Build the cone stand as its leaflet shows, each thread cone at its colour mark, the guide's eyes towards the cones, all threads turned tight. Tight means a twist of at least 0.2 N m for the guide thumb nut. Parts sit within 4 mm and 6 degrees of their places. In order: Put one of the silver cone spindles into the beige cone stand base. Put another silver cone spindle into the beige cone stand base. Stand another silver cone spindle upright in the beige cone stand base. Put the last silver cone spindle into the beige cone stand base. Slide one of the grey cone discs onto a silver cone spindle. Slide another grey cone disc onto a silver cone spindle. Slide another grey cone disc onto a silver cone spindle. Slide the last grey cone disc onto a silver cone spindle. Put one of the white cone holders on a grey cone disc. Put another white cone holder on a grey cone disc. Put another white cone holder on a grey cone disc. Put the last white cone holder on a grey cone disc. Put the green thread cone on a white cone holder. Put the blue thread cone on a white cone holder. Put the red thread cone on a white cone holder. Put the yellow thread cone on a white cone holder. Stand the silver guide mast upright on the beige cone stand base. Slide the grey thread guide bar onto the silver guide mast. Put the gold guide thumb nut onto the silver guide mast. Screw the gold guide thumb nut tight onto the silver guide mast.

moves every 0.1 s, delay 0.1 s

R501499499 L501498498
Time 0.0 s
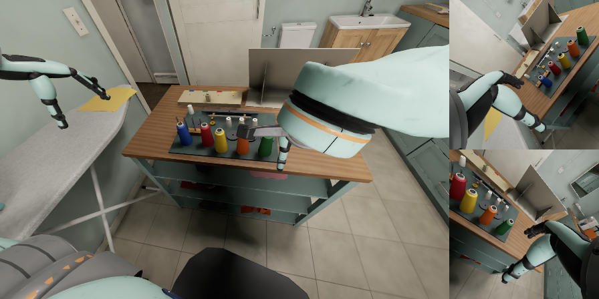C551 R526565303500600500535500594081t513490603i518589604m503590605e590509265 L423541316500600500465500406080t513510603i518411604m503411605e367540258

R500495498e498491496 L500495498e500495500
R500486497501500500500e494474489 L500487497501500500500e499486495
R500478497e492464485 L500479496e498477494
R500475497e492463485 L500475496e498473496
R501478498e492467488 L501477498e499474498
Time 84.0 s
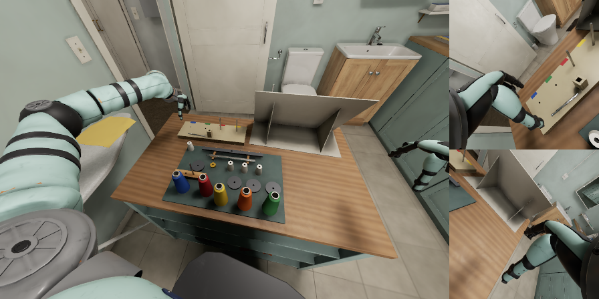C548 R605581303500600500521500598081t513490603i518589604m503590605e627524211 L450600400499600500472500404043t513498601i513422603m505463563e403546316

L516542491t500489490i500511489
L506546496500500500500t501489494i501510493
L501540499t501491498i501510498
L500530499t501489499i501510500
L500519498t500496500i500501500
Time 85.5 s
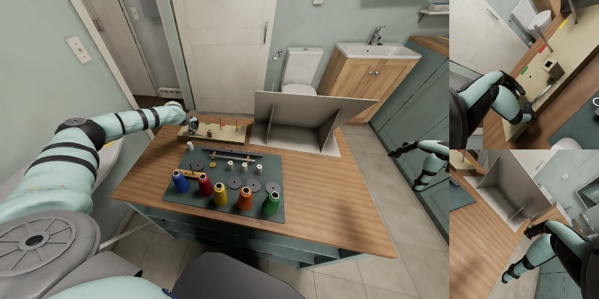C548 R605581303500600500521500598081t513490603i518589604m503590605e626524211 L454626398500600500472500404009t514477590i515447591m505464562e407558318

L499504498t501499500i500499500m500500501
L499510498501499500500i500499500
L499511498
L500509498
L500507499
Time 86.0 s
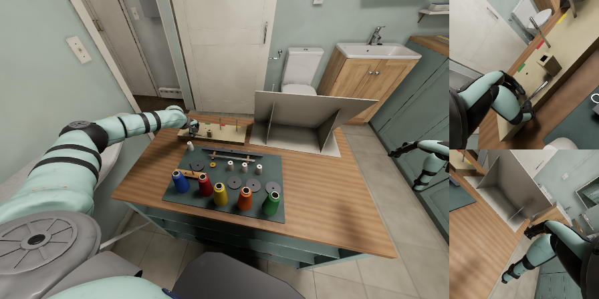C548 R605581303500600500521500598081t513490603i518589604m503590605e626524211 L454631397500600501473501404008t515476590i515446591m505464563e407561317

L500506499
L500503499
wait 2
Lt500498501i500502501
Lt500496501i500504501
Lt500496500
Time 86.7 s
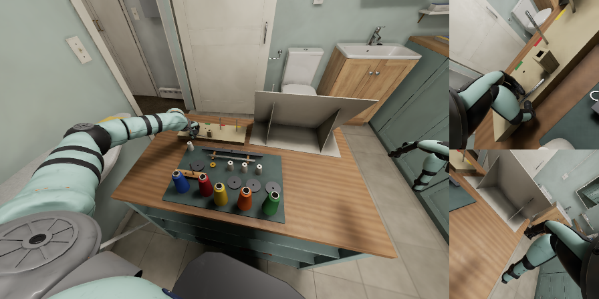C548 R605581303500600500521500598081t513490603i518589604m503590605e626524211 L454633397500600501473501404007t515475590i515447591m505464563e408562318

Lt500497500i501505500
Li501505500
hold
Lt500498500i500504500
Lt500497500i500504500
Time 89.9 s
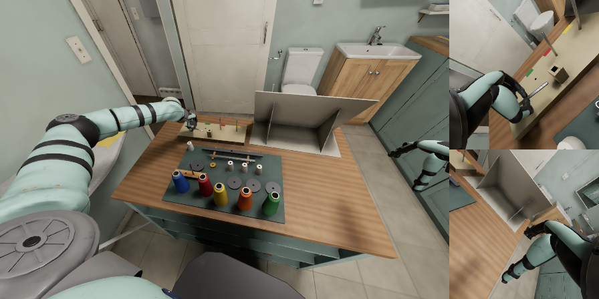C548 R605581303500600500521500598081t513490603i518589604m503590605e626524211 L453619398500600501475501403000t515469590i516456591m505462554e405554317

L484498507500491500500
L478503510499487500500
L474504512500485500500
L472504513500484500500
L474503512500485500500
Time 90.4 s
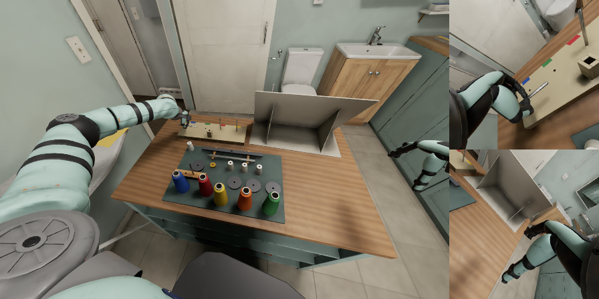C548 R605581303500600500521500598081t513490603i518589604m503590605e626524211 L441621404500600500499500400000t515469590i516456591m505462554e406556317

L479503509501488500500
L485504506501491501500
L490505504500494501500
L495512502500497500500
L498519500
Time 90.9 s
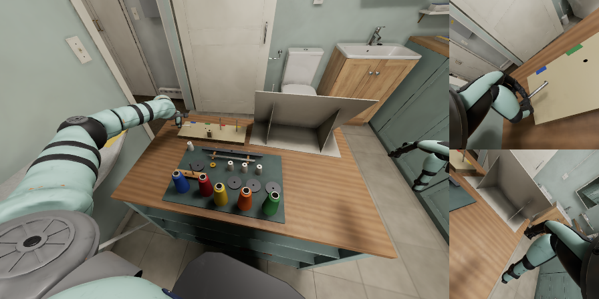C548 R605581303500600500521500598081t513490603i518589604m503590605e626524211 L433625408501600500514500401000t515469590i516456591m505462554e409559319

L499516499
L499509499
L500503499
hold
hold
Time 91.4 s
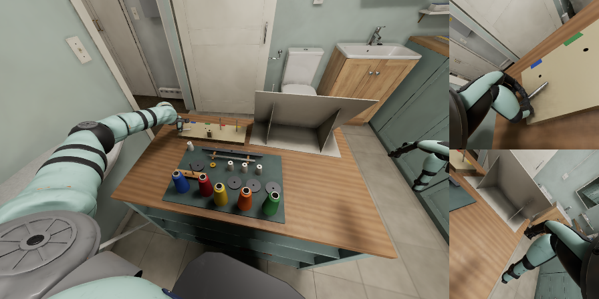C548 R605581303500600500521500598081t513490603i518589604m503590605e626524211 L433631408500600500514500401000t515469590i516456591m505462554e410562319

hold
L500498498500499500500
hold
L500498499
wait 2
L500500499
L500502499
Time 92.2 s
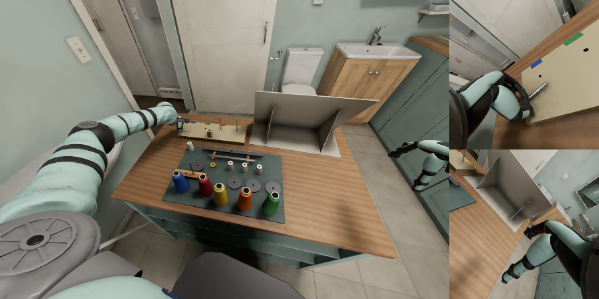C548 R605581303500600500521500598081t513490603i518589604m503590605e626524211 L433631408500600500515500401000t515469590i516456591m505462554e411562319

L500502498
L500501498t500498499i500503498
Lt500499500i500501500
Lt500501500i500499500
Lt500501500
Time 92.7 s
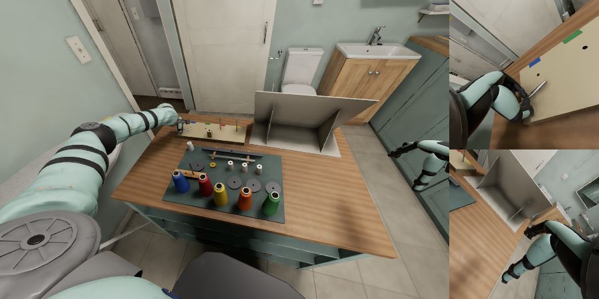C548 R605581303500600500521500598081t513490603i518589604m503590605e626524211 L433633408500600500515500401000t515470590i516456592m506462554e411563319

Lt500502500i500498500
Lt500503500i500497500
Lt500506500i499491500m500501504
Lt500504500m500501506
Lm500501506
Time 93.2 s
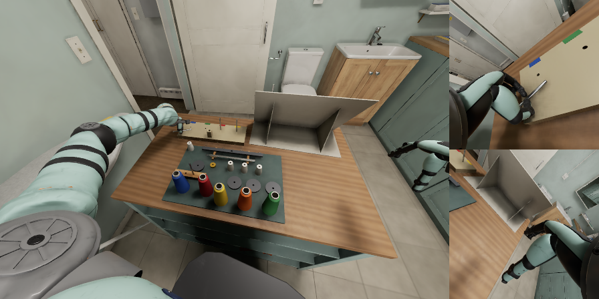C548 R605581303500600500521500598081t513490603i518589604m503590605e626524211 L433633408500600500515500401005t515474590i516449591m506463557e411563319

Lm500500504
L500497499
L500490499
L500484499m500500501
L500483499e498490501
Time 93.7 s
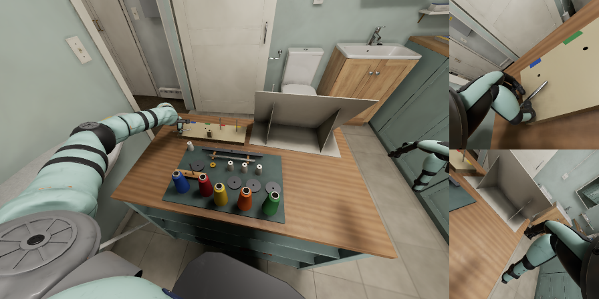C548 R605581303500600500521500598081t513490603i518589604m503590605e626524211 L433630408500600500515500401008t515475590i515446591m505463562e410561319

L500486498e499491501
L500490498
L500494499
L500497499
L500497499
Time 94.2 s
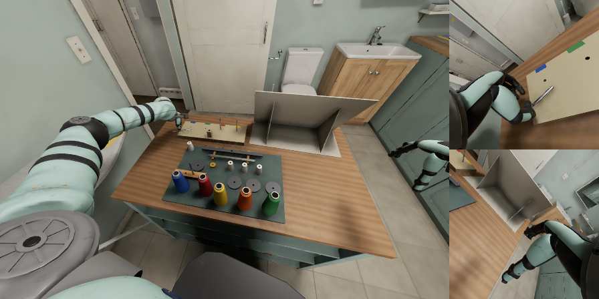C548 R605581303500600500521500598081t513490603i518589604m503590605e626524211 L433625408500600500515500401008t515476590i515446591m505464562e409558319

hold
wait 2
Lt500501501i499499502
Lt500506508i498492509
Lt500518513i498479513
Lt500526512i499472509
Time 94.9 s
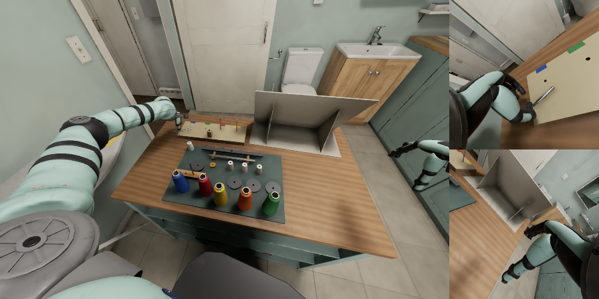C548 R605581303500600500521500598081t513490603i518589604m503590605e626524211 L433625408500600500515500401020t515483598i513435601m505464562e409558319

Lt500527505i500477503
Lt498517500i500487499
Lt498509499i500495499
hold
hold
hold
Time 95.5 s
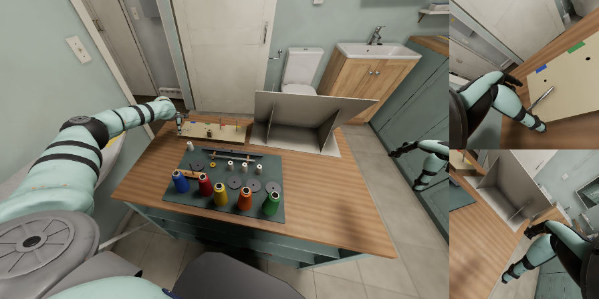C548 R605581303500600500521500598081t513490603i518589604m503590605e626524211 L433625408500600500515500401060t513510603i513411604m505464562e409558319

L499484498
L496472498t500498501i500507502
L483480495500501500500t500492501i500513501
L473495492t500488501i500515501
L480510494500501500500t500489501i500512500
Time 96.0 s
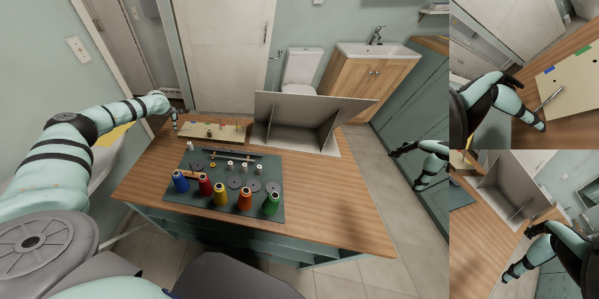C548 R605581303500600500521500598081t513490603i518589604m503590605e626524211 L426618406500600500514500401048t513504604i513424605m505464562e403554316

L492519498t500491500i500511500
L499516499i500512500
L501509499t500497498i500512500
L501503499t500493499i500512500
Lt500489500i500506500
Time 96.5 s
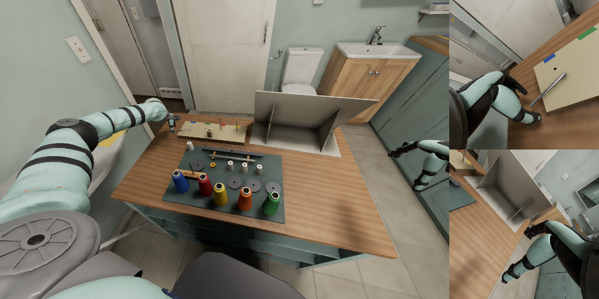C548 R605581303500600500521500598081t513490603i518589604m503590605e626524211 L424626406500600500513500401027t513493604i513442606m506464562e404558316

Lt500488500i500505500
Lt500489500
Lt500492500i500501500
Lt500497500i501505499m500500499
Li500501500m499500500
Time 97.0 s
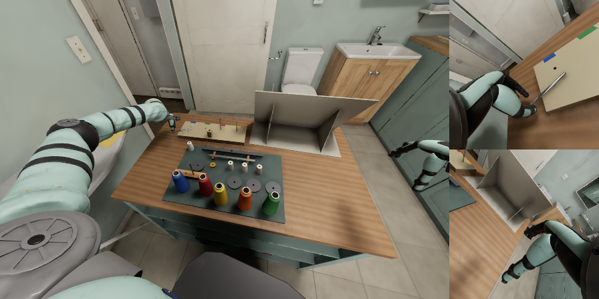C548 R605581303500600500521500598081t513490603i518589604m503590605e626524211 L424626406500600500513500401010t513479605i513448605m505464562e404558316

hold
L500499498t500495499i500503499m500500499
L500504499t500498500i500499500m500500501
L499509499t500497500m500500501
L499510499m500500501
L500508499
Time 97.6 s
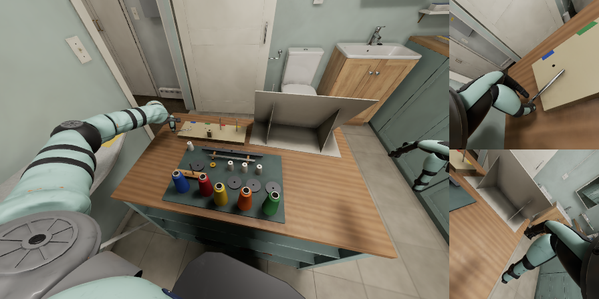C548 R605581303500600500521500598081t513490603i518589604m503590605e627524211 L424629406500600500513500401007t513475604i513447605m505464563e405560316

hold
hold
L501498498
Lt499495500i500505500
hold
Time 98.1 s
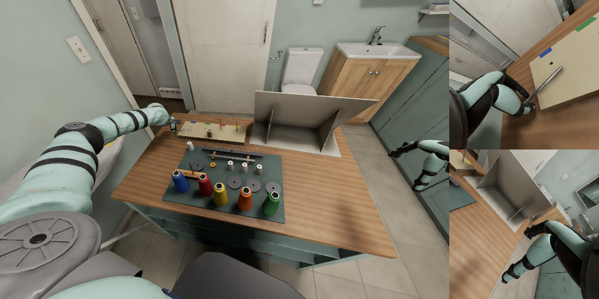C548 R605581303500600500521500598081t513490603i518589604m503590605e627524211 L424631406500600500513500401006t513474604i513448606m505464563e405561316

Li501506500
Lt500499500i500502500
Lt501496499i501505498m500500498
Lt500498500i500501500m500500499
Li500503499
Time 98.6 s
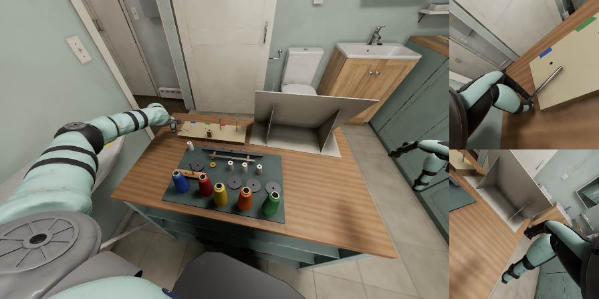C548 R605581303500600500521500598081t513490603i518589604m503590605e627524211 L424631406500600500513500401000t513470604i514454605m505464562e405561316

Lt501496499i501505499m500500498
Lm500500497
Lt501495498
Li500505498m500500497
L500494499
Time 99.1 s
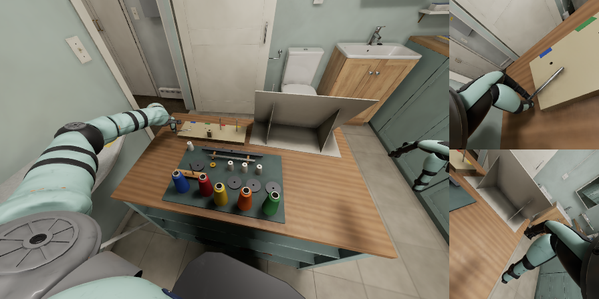C548 R605581303500600500521500598081t513490603i518589604m503590605e627524211 L424631406500600500513500401000t513469604i514455605m505463558e405561316

L501487499m500500498
L502482499i500502499
L503481499
L505483499m500500499
L506483499
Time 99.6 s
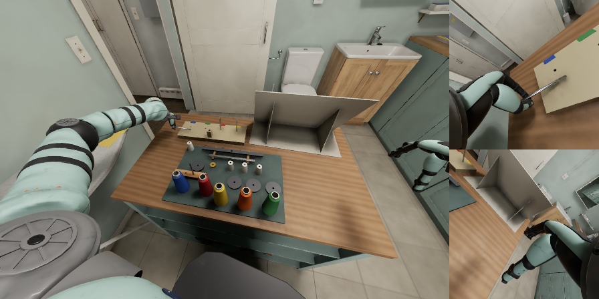C548 R605581303500600500521500598081t513490603i518589604m503590605e627524211 L426623406500600500513500401000t513467603i514458604m505463556e404557316

L507483500
L509484500
L511484500e505492504
L511485500
L512486500
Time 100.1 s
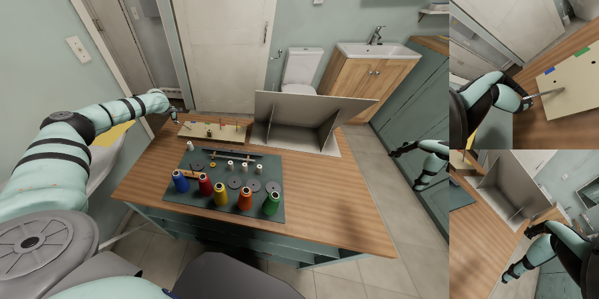C548 R605580303500600500521500598081t513490603i518589604m503590605e626524211 L431615407500600500513500401000t513467603i514458604m505463556e405552317

L513487501
L514489501
L515490500
L516490501
L515492501
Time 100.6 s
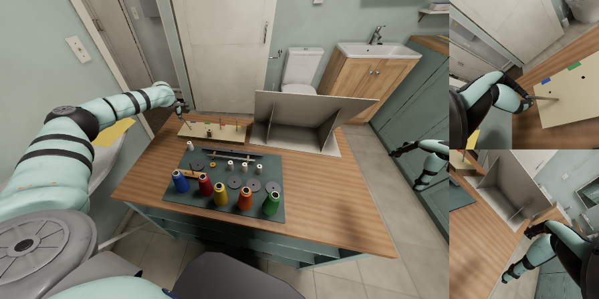C548 R605580303500600500521500598081t513490603i518589604m503590605e626524211 L439609408500600500513500401000t513467603i514457604m505463556e408551319

L516494501
L517494501
L512494500
L506494499
L501493499
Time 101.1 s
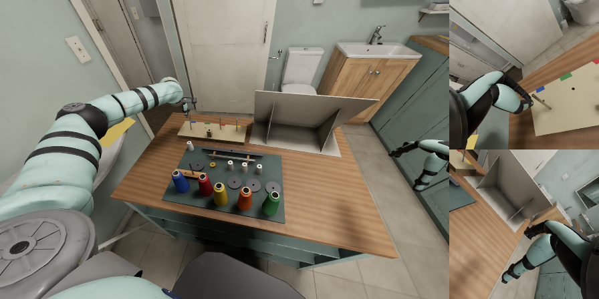C548 R605580303500600500521500598081t513490603i518589604m503590605e626524211 L446607409500600500513500401000t513467603i514457604m505463556e412550321

L499492499
L499492499
L500492499
L500494499t500499500i500501500
L500495498m500500501
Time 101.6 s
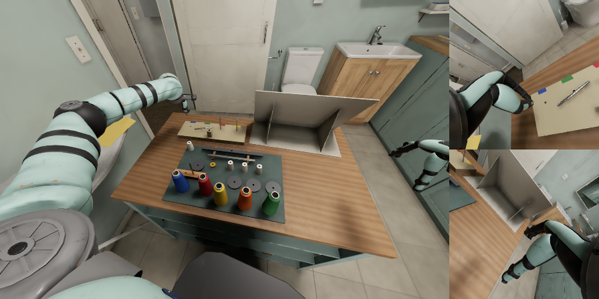C548 R605580303500600500521500598081t513490603i518589604m503590605e626524211 L446604409500600500513500401000t513467603i514457604m505463556e412549321

Li500501500
Lt499501501i499497501m500500506
Lm500500506
hold
Li500499500
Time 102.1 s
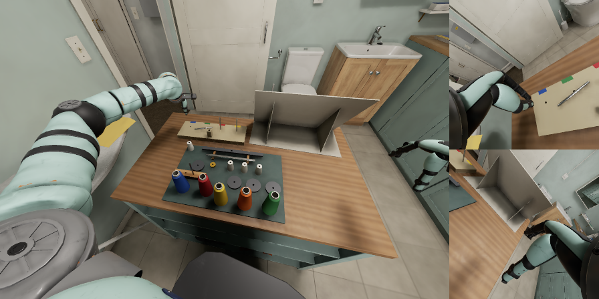C548 R605580303500600500521500598081t513490603i518589604m503590605e626524211 L446603409500600500513500401000t512468604i514454605m505463562e411549321

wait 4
Li499498500
Lt500508502i499488502
Lt500523502i499477502
Lt501528501i498467500
Lt501529499i499476499
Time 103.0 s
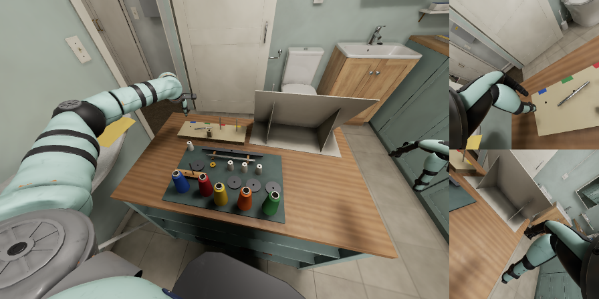C548 R605580303500600500521500598081t513490603i518589604m503590605e626524211 L446603409500600500513500401027t512487607i512431608m505463562e412549321

Lt501523497i501481497
Lt500515497i501490497
Li501493498
hold
hold
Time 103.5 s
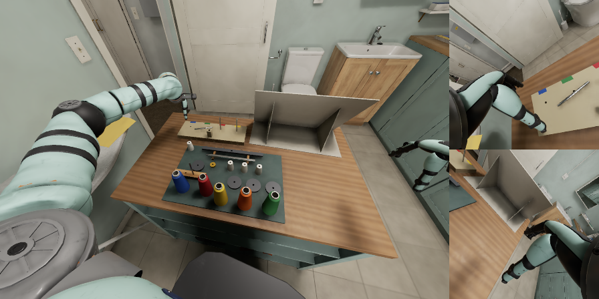C548 R605580303500600500521500598081t513490603i518589604m503590605e626524211 L446603409500600500513500401059t513510603i513412604m505463562e412549321

L512500500t500495501i500507501
L526504501500501500500t500491499i500512496
L536513501500502500500t500489495i500511494
L542522502501502500500t500487488i500510487
L542527502501502500500t500489488i500510490
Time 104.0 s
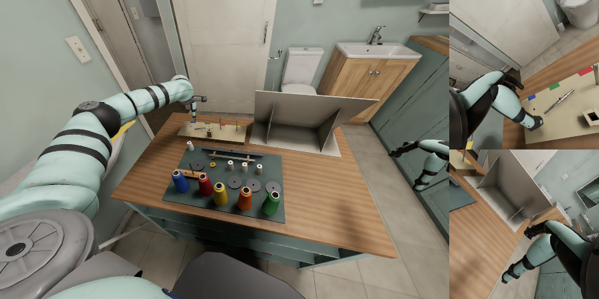C548 R605580303500600500521500598081t513490603i518589604m503590605e626524211 L461610410500600500511500401039t513496599i513427598m505463562e422553325

L536529501t500489492i500510494
L523528500t500489496i501510498
L511526499501501500500t501490498i502511499
L504519499t501489499i501505500
L500511499i500505500
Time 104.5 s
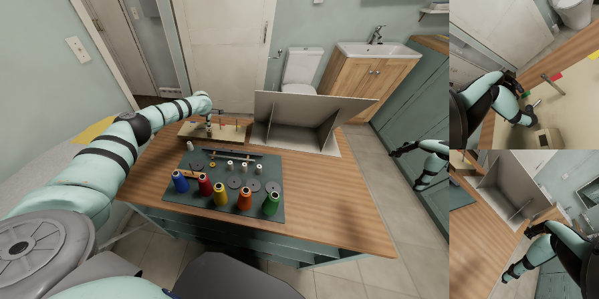C548 R605580303500600500521500598081t513490603i518589604m503590605e626524211 L472625411500600500509500400015t514480590i515442591m505463562e434563326

L499504498i500504500
Lt500503500i500502499
L499499499t500504499i501504499m500500498
Lt501500500i500501500m499500500
Lt500497500m500500501
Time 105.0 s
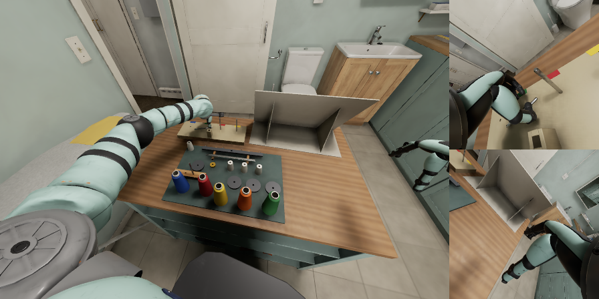C548 R605580303500600500521500598081t513490603i518589604m503590605e626524211 L472626411500600500509500400011t514479590i515447591m505463561e435563326

L500498498m500500501
Lt500499499i500502499m500500499
Lt500499500i500500501m500499500
Lt500499500i500501500m501500500
Lt500498499i500502499m500500498
Lt500499500i500499500m500500501
L498498498i500499501
Li500499501
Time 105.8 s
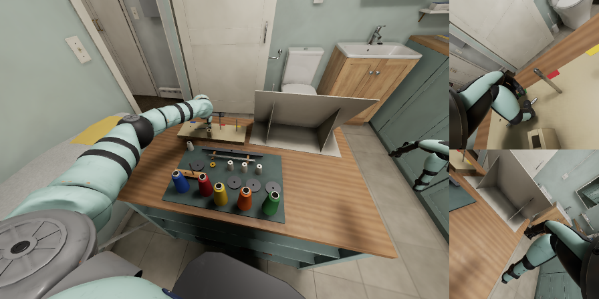C548 R605580303500600500521500598081t513490603i518589604m503590605e626524211 L472626411500600500509500400006t514474590i515447591m505463562e434563326

hold
hold
L499506499
L499513499499500500500
L499514498
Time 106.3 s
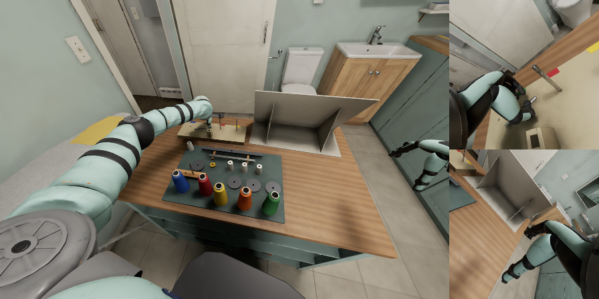C548 R605580303500600500521500598081t513490603i518589604m503590605e626524211 L472630411500600500509500400007t514474590i515446592m505463563e436565326

L499510498
L499504498
L500500498
hold
Lt500498500i500503500
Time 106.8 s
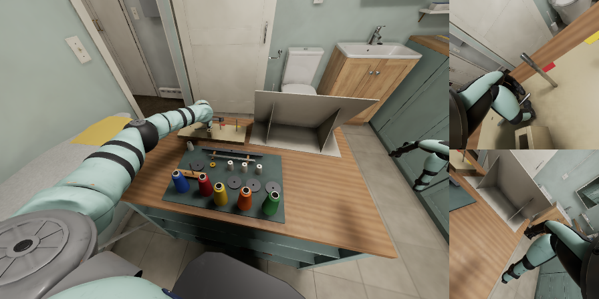C548 R605580303500600500521500598081t513490603i518589604m503590605e626524211 L472633411500600500509500400007t514474590i515447591m505463563e437567326

Lt500496500i500505500
hold
Lt500497500i500504500
Lt500498500i500504500
Lt500498500i500504501
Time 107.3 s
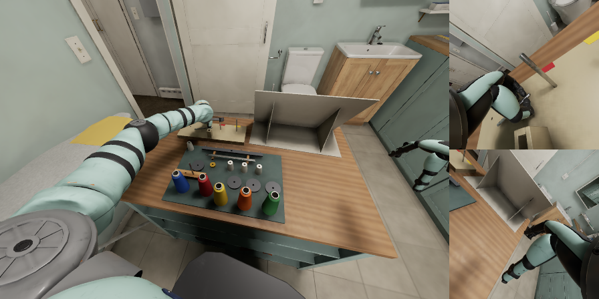C548 R605580303500600500521500598081t513490603i518589604m503590605e626524211 L472633410500600500509500400000t515470590i515453591m505463563e437567326

Lt500497500i500504500
Lt500496500i500500501
Lt500499499i500501499m500500499
Lt501498498i501503498m500500497
hold
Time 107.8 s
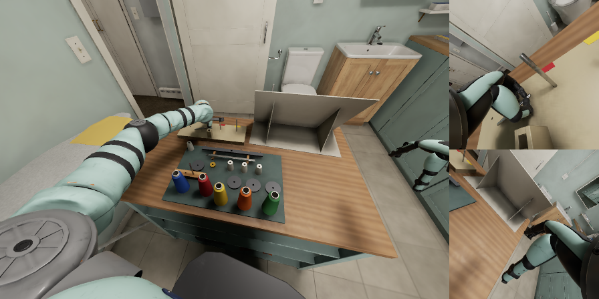C548 R605580303500600500521500598081t513490603i518589604m503590605e626524211 L472633410500600500509500400000t515469590i516454591m505463561e437567326

Lt501497499i501504499m500500497
Lt500497499m500500497
Li500503499
Lm500500497
L499499499500500499500
